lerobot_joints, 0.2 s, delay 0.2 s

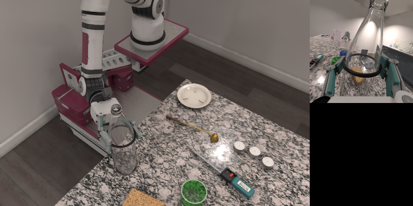R joints 77 46 6 106 124 70 8, 626 -576 1090, 92 -38 0, -37 -90 21, 79. Torso joints 441. Camera 986 -896 1752, -41 54 -74, 79 61 0
{"j1.pos": 77.4, "j2.pos": 46.3, "j3.pos": 5.9, "j4.pos": 106.3, "j5.pos": 124.4, "j6.pos": 69.8, "j7.pos": 7.5, "grip.pos": 66, "t1.pos": 440.5}

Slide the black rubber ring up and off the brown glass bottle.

{"j1.pos": 77.4, "j2.pos": 46.4, "j3.pos": 5.8, "j4.pos": 106.2, "j5.pos": 124.3, "j6.pos": 69.9, "j7.pos": 7.1, "grip.pos": 79, "t1.pos": 440.5}
